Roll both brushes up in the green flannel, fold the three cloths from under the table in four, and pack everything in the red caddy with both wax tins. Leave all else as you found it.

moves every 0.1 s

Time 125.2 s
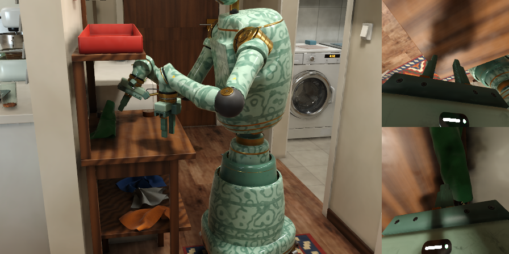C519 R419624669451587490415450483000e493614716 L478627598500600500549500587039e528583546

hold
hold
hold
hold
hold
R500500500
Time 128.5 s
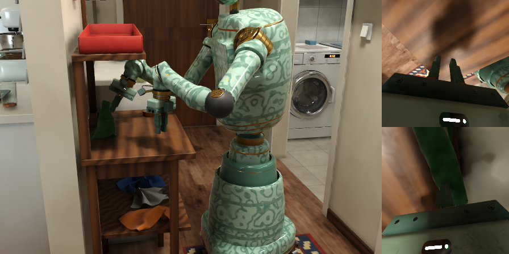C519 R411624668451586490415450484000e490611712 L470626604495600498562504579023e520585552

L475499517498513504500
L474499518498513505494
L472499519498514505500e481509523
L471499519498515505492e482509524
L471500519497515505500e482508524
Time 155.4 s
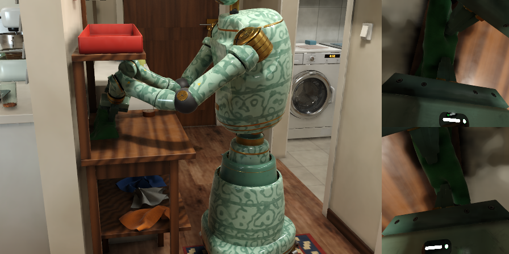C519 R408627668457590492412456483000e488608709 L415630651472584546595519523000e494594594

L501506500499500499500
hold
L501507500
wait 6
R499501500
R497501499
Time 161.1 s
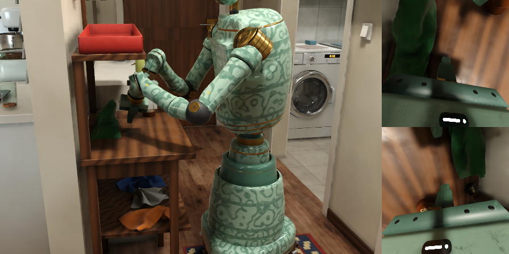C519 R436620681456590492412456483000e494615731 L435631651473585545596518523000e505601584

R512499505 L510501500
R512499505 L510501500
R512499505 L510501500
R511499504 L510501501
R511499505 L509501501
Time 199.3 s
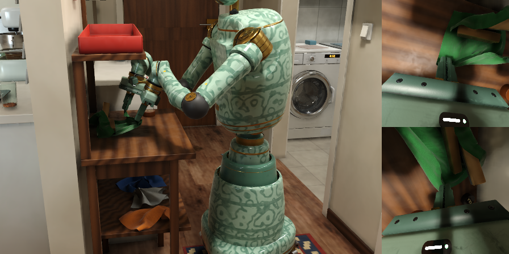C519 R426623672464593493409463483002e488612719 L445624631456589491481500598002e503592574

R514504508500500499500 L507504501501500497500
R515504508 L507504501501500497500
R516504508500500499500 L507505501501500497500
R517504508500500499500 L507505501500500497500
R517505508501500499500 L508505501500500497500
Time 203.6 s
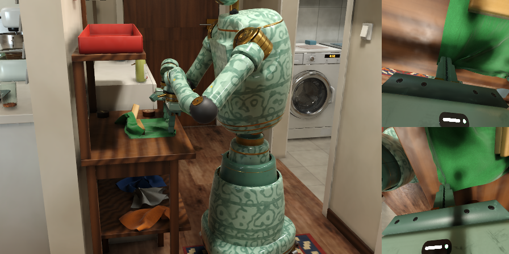C519 R470636681492600498402491482002e493614744 L479636633491600498481500598002e510594567

R500502500500500500510 L501502500500500500510
R500502500500500500506 L501502500500500500508
R501502501 L501502499
R502502501501499499504 L501502499501500499505
R502503501 L502502499
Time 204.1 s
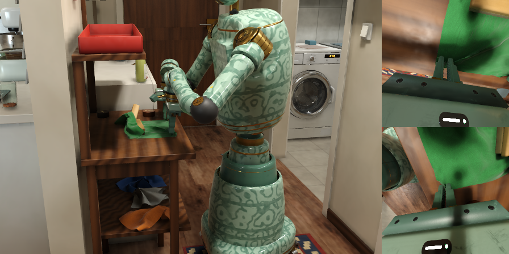C519 R470636681492600498402492481008e494614744 L479637633492600499481500598010e510595567

R502502501500500499504 L502502499500501499511
R503502501 L503502499
R503501501 L503502499500500499515
R504501501501500499500 L505501498
R505500502501500499503 L506500498500500499503
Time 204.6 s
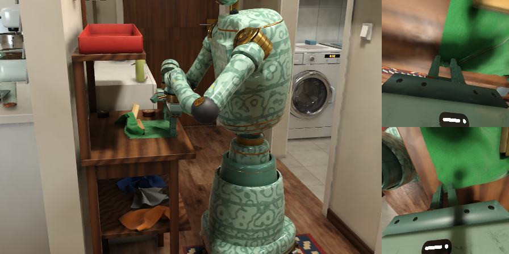C519 R471637682494600499402493481012e493614745 L480637632493600499481500598025e511595566

R506500503 L507500498
R506500503500500499503 L507500498e504501497
R505499501 L506499497500502500500
R502497501500500500505 L503497496500504500497
R500495501500500502500 L500494495499507501496
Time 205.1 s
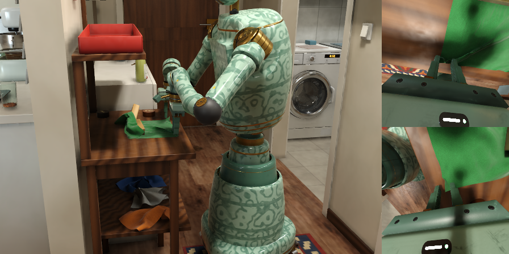C519 R473636683495600499402494481023e492612746 L483636631494600499483500599028e513594565

R498493501500500502505 L498491495498509502500
R497490500499500502500 L497489494498510502500
R496488500499499503506 L496488493499510502500
R496487500 L494487494499511503500
R495486500500500502505 L493487494498511503497
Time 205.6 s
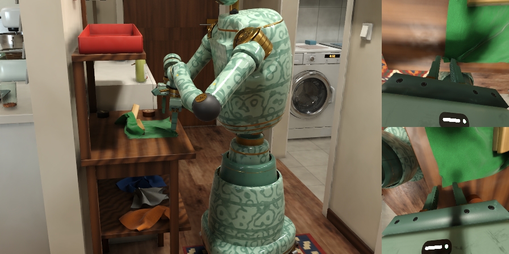C519 R472630683490599498402490481034e486608748 L481630627490599498502502600024e512590562

R495487500500500502500 L492490495498510502500
R495488500499500503503 L492493496498510502497
R495490499499500504500 L491497497498513502500e500501501
R494491498499500504500 L490499498497516502497e500504503
R493492498499500504500 L489501498496517502500e499504504
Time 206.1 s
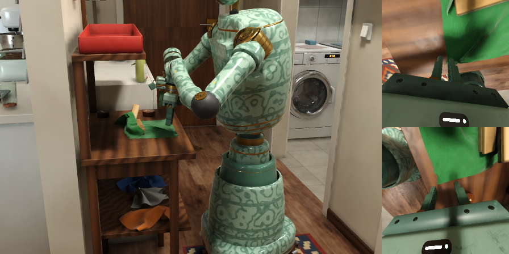C519 R469623682484599497403484481042e480602748 L477626625486599497524506597015e511589562

R493492498499500504504 L488501498496518502497e498503504
R493493498499500505500 L486501497496518502500e498503504
R493493497499500505500 L484501497496517502500e498503505
R492493496499500504500 L483501497496517502500e498503506
R492493496499500504504 L482502497496517502497e498504506
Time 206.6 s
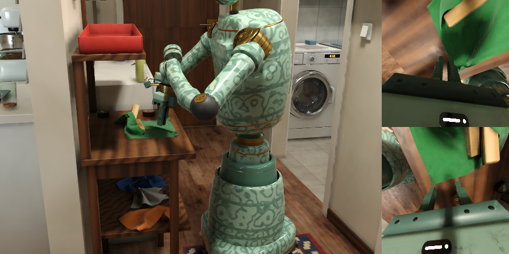C519 R465619681476597495405476481046e477600747 L469626624481598496553514584012e510592564

R492495496499500504500 L483502497496516501500e498504506
R492495496499500504500 L482502497496515502500
R492495495499500504500 L481501498497515502500
R492495495500500504503 L482502498497514502500
R492496496500500504500 L482502497497513501500
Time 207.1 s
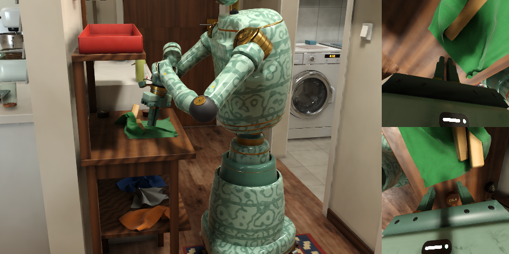C519 R460616678470595494407469482053e475598745 L459627623478597495574520565008e509594567

R492497496499500503500 L483502497497513501493
R493497496499500503500 L483501498497512502500
R493497496499500503503 L484502498497511502500
R494498497499500503500 L486502499498510501500
R495499497 L488502499498508501500
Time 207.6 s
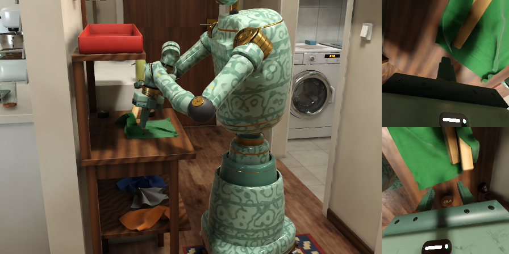C519 R456614677465593493408464482056e474598743 L450627622476597495585524547000e508595570

R497499498500500502500 L492501499499505501500e499502504
hold
hold
hold
hold
hold
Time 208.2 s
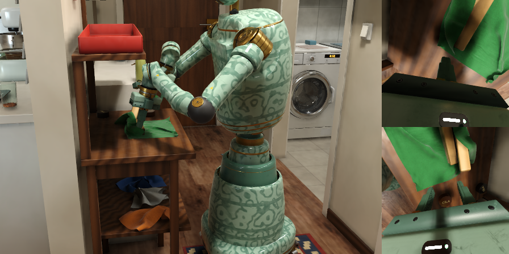C519 R455613676463593493409462482056e474597743 L448627621475597496587525543000e508596571

R498499499 L499501501
R495497497 L497501502499501500500
R493496495500499501500 L496501503499503499500
R492496495 L496501503499503499500
R491496495499498501500e496495496 L496502504500503499500
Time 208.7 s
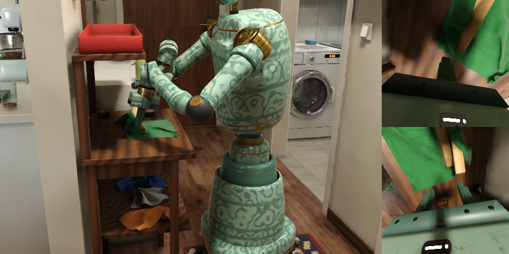C519 R453612674462592493409462481056e472596741 L447627622476597495588524540000e506595573

R491497494 L495502504500503499500
R491498494499498501500 L495502504499503499500
R490498494 L495503503499503499500
R490499495500499502500 L495503503499504499500
R490500495500499502497 L495503504499504499500
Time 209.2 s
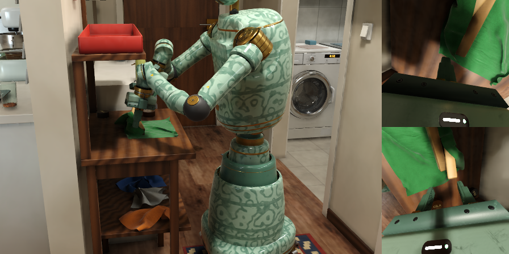C519 R447610671461592491411460479056e472596739 L444628624478597496592523533000e504595575

R490501494499498502500 L496504504499504499500
R490502495 L496505503499504499500
R491505495 L496505502499504499500
R491509495 L497505502500504499500
R492512495 L498505503500503499500
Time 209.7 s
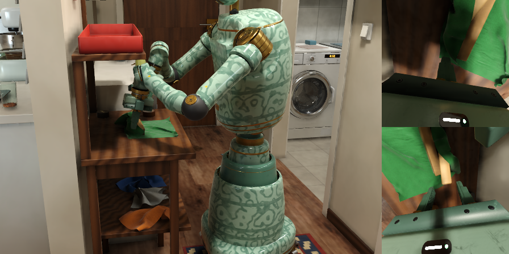C519 R442612669460591490412459478053e474599736 L442630626479598496594521527000e502595578

R492513496 L498506502500503499500
R493512497 L498507502499503499500
R494511498500500500497 L498508501499503499500
R495511499 L498509501500502499500
R496511499 L498509501500502499500
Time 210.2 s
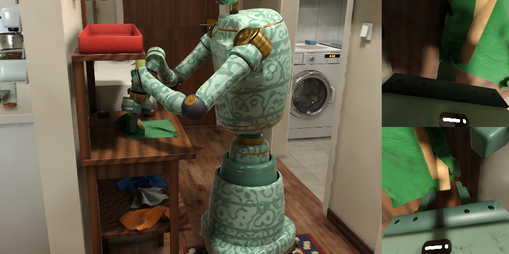C519 R438618667460591490411459478050e478604733 L441634627481598496596519522000e502596580

R497510499 L499509501500502499500
R497509499 L499508501500502499500
R497509499e502502500 L500507501
R498508499 L500506500500501500500
R499505500 L500504500500501500500
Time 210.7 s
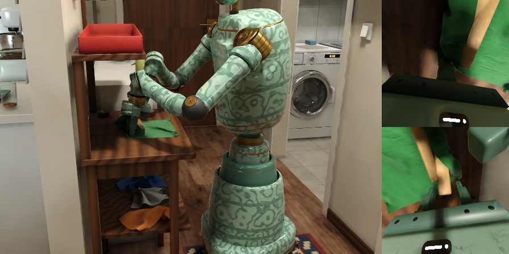C519 R437623667460591490411459478050e481606732 L440638627483598497597518519000e502597581

L500502500
hold
hold
R500501500500500500494 L500502500
R500501500500500500487 L500503500
L501503500
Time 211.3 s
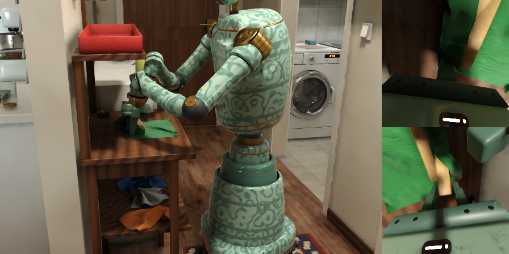C519 R437623667460591490412459478037e481606732 L440638627483598497597518519000e503597581

R501501500500500500493 L501503500
L501503500
R501502500500500500492 L500503500
L500503500
hold
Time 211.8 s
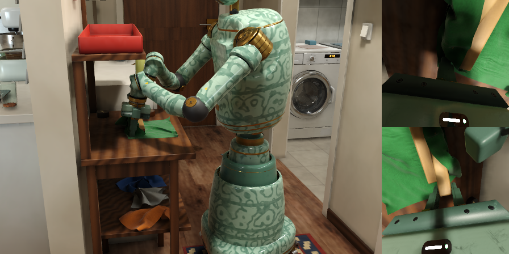C519 R437623667460591490412459478028e481607732 L440639627483598497597518519000e503598581

R500502500
R500502500500500500490
R500502500500500500490 L500503500
R500502500501500500490
hold
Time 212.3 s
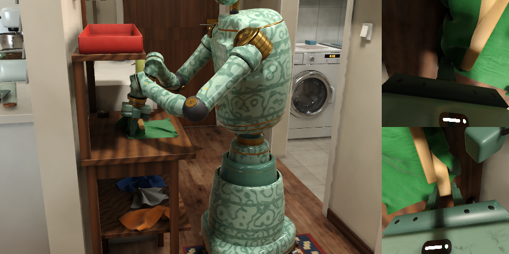C519 R437623667460591489412459478027e481607732 L440639627483598497597518519000e503598581

hold
hold
hold
hold
hold
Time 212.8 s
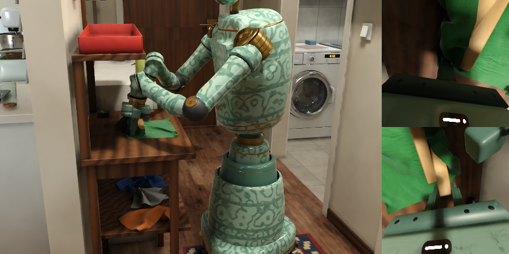C519 R437623667460591490412459478027e481607732 L440639627483598497597518519000e503598581

R500501501
R500500503
R500499505
R500498506
R500498505
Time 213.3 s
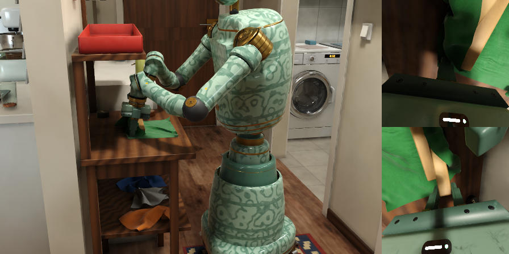C519 R437622669460591490412459478027e481606734 L440639627483598497597518519000e503598581

R500498505
R500497505499500500500
R500497505
R501498505
R501498505
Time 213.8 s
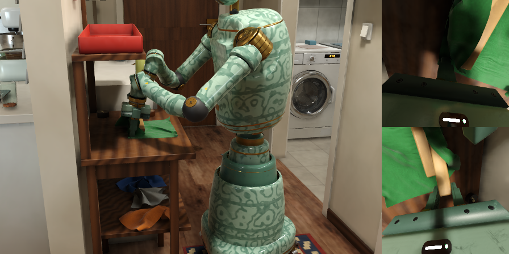C519 R437620671460591490412459478027e480606736 L440639627483598497597518519000e503598581

R500498505
R500497505
R500497505
R500497506
R500498506
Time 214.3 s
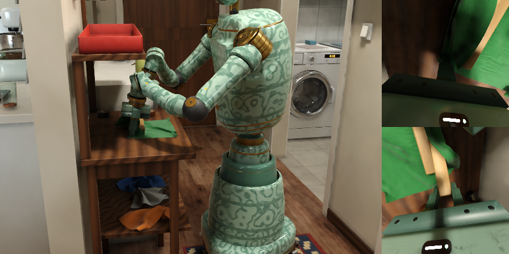C519 R437619673461591489412459477027e480605738 L440639627483598497597518519000e503598581

R499497506 L501503499499500500500
R499497506
R500501500500500500500 L500501500500500500500
hold
hold
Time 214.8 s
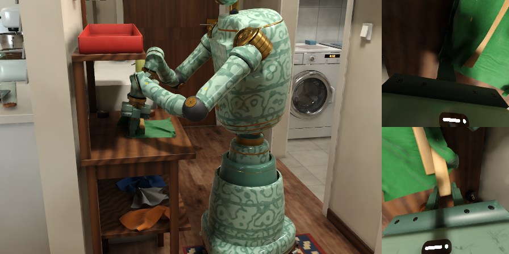C519 R437619674461591490411460477027e480605739 L440639627483598497597518519000e503598581

R500500500
hold
hold
hold
R500500500500501501500 L500495498500500499510
L500489497500500498500
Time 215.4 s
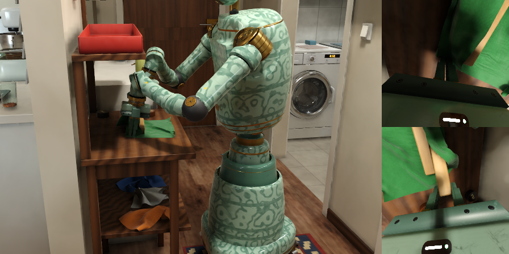C519 R437618674460591490412459478027e480605739 L440637627483599497597517519010e502597581

L498486496500500498500
L496486497500500498505
L492487498500501497500
L488489500501501496506
L483491503501500496500
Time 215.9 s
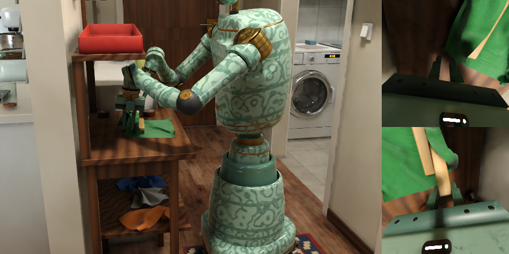C519 R437618674460591490412459478027e480605739 L436630626489599498598511518021e498592582

L479492505501500497505
L477493507500500497500
L477496508500500497500
L480499510501500497500
L482500511501500497503
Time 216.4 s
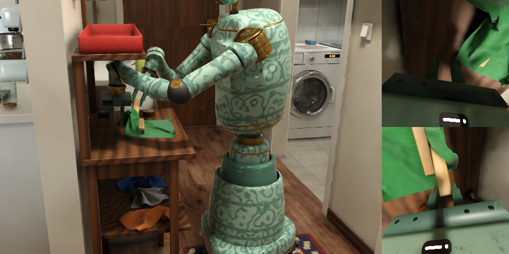C519 R437618674460591490412459478027e480605739 L425628629495600499598505518026e489585592

L484500512501500497500
L486501512500500498500
L488501512500500498500
L491501510
L495501506
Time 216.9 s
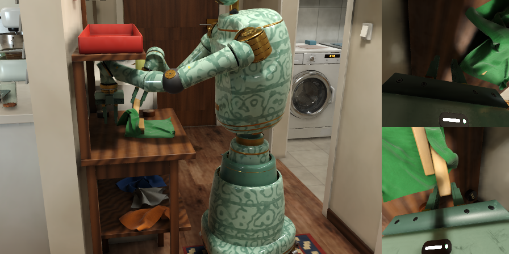C519 R437618674460591490412459478027e480605739 L418628636500600500598500518029e483578604

L498501502500500500500
hold
hold
L506501501500500500503
L511501502
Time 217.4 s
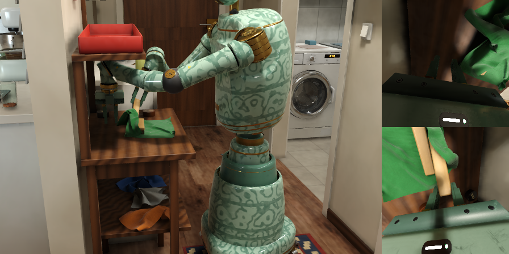C519 R437618674460591490412459478027e480605739 L419628636500600500598500518029e483578605

L515501502
L516501503500500500505
L516502503
L516501503
L515502503501499500500
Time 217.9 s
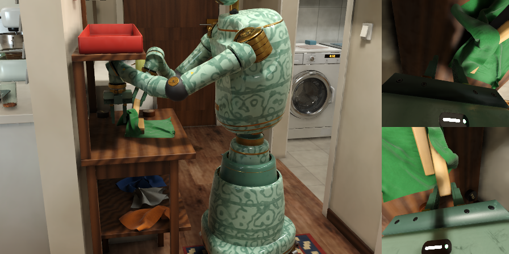C519 R437618674460591490412459478027e480605739 L427628637500600500598500518034e487584599

L513502502
L511503502
L508505502500500499503
L506509502500500499503
L505513501
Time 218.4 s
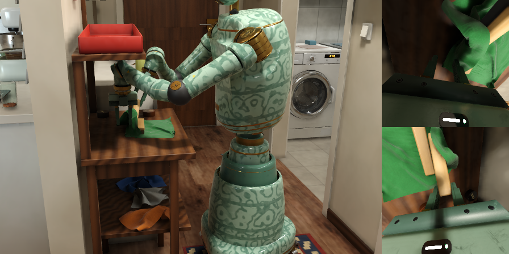C519 R437618674460591490412459478027e480605739 L431631638500600500598500519037e489587596

L504516501
L503517501
L502515500
L502513500
L501508500
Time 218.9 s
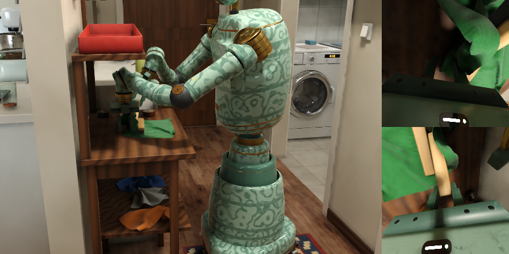C519 R437618674460591490412459478027e480605739 L433638638501600500598499519037e491590597

hold
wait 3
L500502500
L500504500
L500505500
L501504500
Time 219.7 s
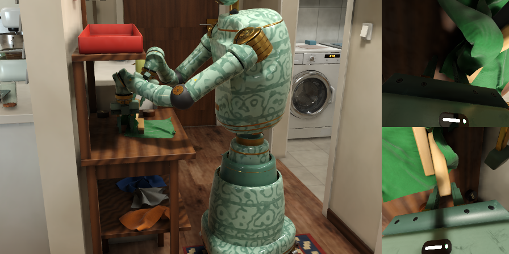C519 R437618674460591490412459478027e480605739 L432639638500600500598500519037e491591597

L501503500
L501504500
R500501500
hold
L500503500
hold
L501503500500500501496
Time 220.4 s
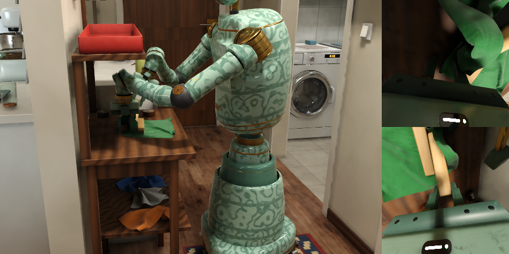C519 R437619674460591490412459478027e480605739 L432639639501600500598499519037e491591597

hold
L501503500
hold
L501503500500500500496
hold
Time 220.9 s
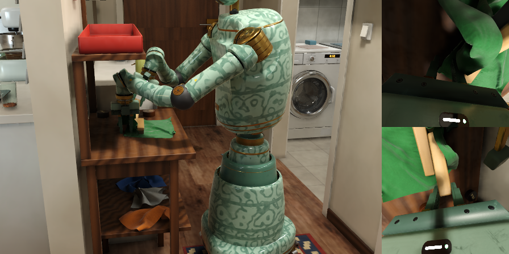C519 R437619674460591490412459478027e480605739 L433639639500600500598500519029e492591597

L501503500500500500496
hold
L501503500500500500496
L502503500
L502503500500500500496
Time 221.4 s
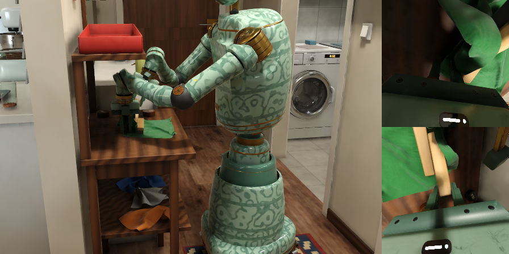C519 R437619674460591490412459478027e480605739 L433639639500600500598500519021e492591597

hold
hold
hold
L501503500500500500496
hold
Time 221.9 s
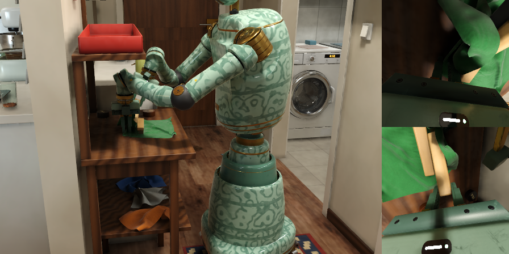C519 R437619674460591490412459478027e480605739 L433639639500600501598500519013e492591597

hold
L501504500
L502503500500500500493
L502503500500500500493
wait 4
L502504500
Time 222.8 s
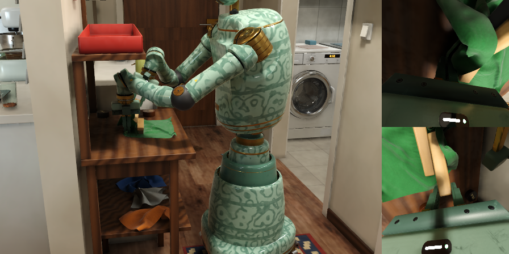C519 R437619674460591490412459478027e480605739 L433639639500600501598500519004e492592597

hold
hold
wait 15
L500503499
L498502499
L496500499499500500500
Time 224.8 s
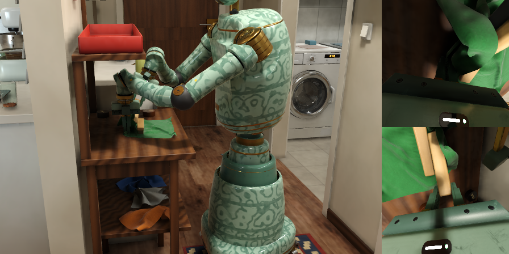C519 R437619674460591490412459478027e480605739 L433639639500600500598500519003e492591597

L495499499499500500495
L496498500
L496497500
L495497499
L495498499
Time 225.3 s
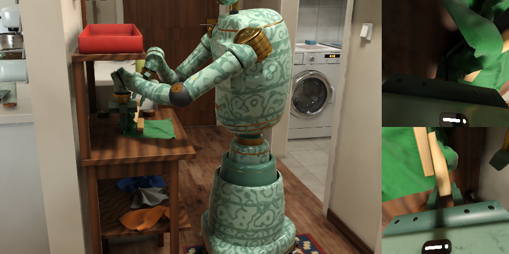C519 R437618674460591490412459478027e480605739 L430638638500600500598500519002e490590598

L495498500500500501500
L495497500
L495497500
L495497500500500501500
L495497501
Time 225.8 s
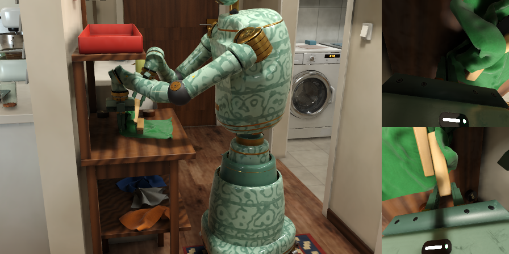C519 R437619674460591490412459478027e480605739 L428636638499600500598501519002e489588599

L496497501499500501500
L496498501499500501500
L496498501
L495497501500500502500
L495497502
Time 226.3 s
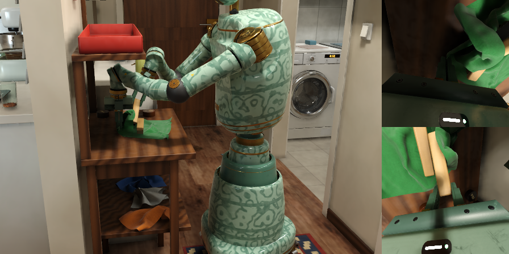C519 R437619674460591490412459478027e480605739 L425634639497600499598503519002e488586601

L496497502
L496497503500500501500
L496498503
L496498502499500502500
L496498502
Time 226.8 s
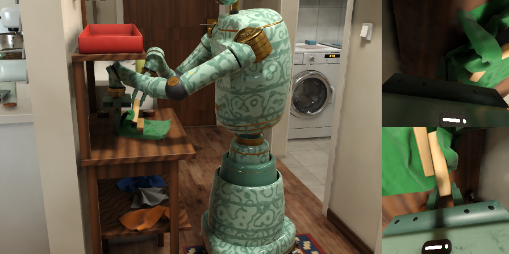C519 R437619674460591490412459478027e480605739 L423632640495600498598505518002e487585603

L496497503
L496497503500500501500
L496497503
L496498504500500502500
L496498504
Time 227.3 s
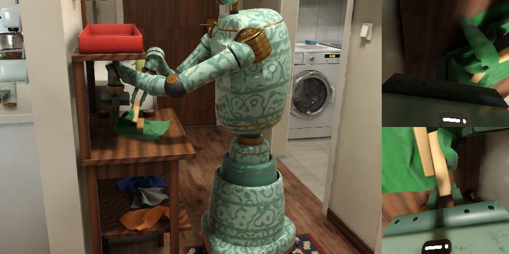C519 R437619674460591490412459478027e480605739 L421631642493600498598507518002e486583605

hold
hold
hold
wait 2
L499501499
L497500499
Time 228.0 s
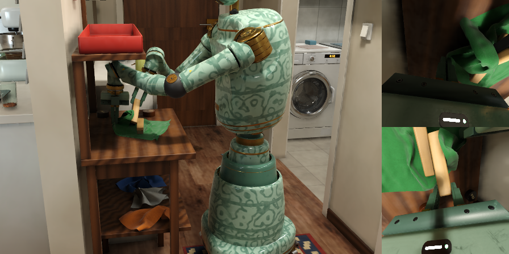C519 R437619674460591490412459478027e480605739 L420631642493600498598507518002e485582605

L496500499
L496500499
L497500499
L497500499
L496500499
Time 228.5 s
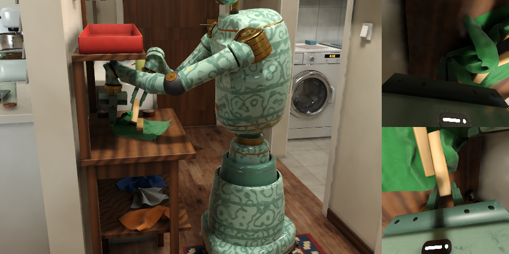C519 R437619674460591490412458478027e480605739 L418630642493600498598507518002e485581606

L496501498
L496501498
L496501498
L496500498
L496500498
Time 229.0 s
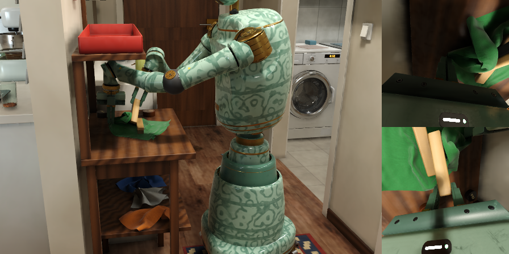C519 R437619674460591490412458478027e480605739 L416630641493600498598507518002e484580608

L497500499
L497500499
L497500499
L497501499
L497501499
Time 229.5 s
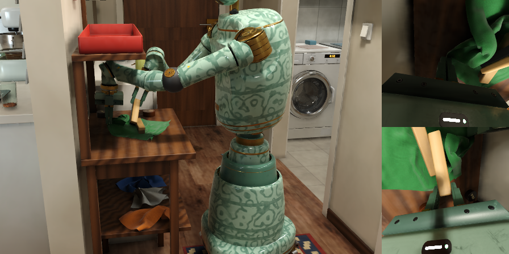C519 R437619674460591490412459478027e480605739 L414630641493600498598507518002e483578609

L497500499
L497500499
L497500499
L496501499
L496500499
